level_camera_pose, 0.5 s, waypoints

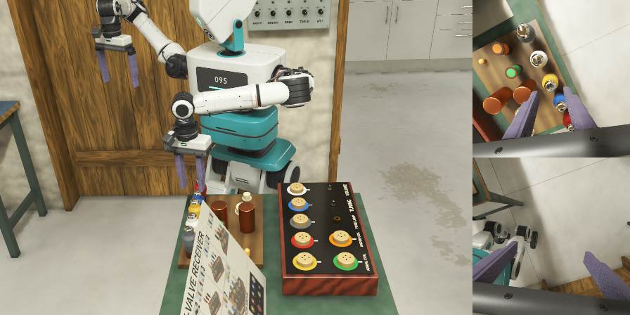R -443 579 1598, 0 100 0, -87 0 49, 128. L -164 756 1165, 0 100 0, -94 0 34, 48. Base. Camera 1724, -2 50 87, 100 5 0
R389645650500600500413500549128 L459689541500600500406500534048 B500500500

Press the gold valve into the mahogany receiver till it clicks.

L459695541501600500406501534048
